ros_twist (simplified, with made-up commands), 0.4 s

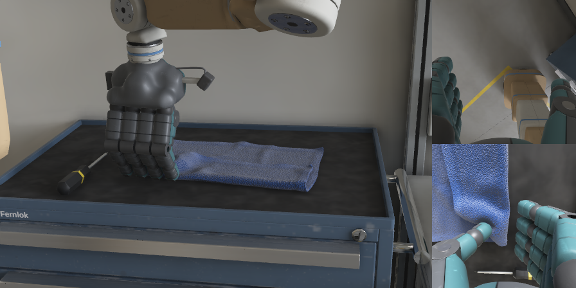R 321 -522 42, 5 -7 -100, -59 80 -8, 42, tips 0 -35 180, 43 32 183, 14 32 183, -14 32 183, -43 32 183. L 652 241 98, 0 0 -100, 0 -100 0, 156, tips 0 97 180, 43 -93 183, 14 -93 183, -14 -93 183, -43 -93 183. Camera -586 -41 407, 79 -53 -32, -56 -82 -3

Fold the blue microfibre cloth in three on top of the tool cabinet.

right_twist: {linear: {x: 0.001, y: -0.001, z: -0.023}, angular: {x: 0.00, y: 0.00, z: -0.02}}
right_gripper: {position: 0.043}
right_thumb: {thumb_x: 0.000, thumb_y: 0.000, thumb_z: 0.000}
right_index: {index_x: 0.000, index_y: 0.000, index_z: 0.000}
right_middle: {middle_x: 0.000, middle_y: 0.000, middle_z: 0.000}
right_ring: {ring_x: 0.000, ring_y: 0.000, ring_z: 0.000}
right_little: {little_x: 0.000, little_y: 0.000, little_z: 0.000}
left_twist: {linear: {x: 0.000, y: 0.000, z: 0.000}, angular: {x: 0.00, y: 0.00, z: 0.00}}
left_gripper: {position: 0.156}
left_thumb: {thumb_x: 0.000, thumb_y: 0.000, thumb_z: 0.000}
left_index: {index_x: 0.000, index_y: 0.000, index_z: 0.000}
left_middle: {middle_x: 0.000, middle_y: 0.000, middle_z: 0.000}
left_ring: {ring_x: 0.000, ring_y: 0.000, ring_z: 0.000}
left_little: {little_x: 0.000, little_y: 0.000, little_z: 0.000}
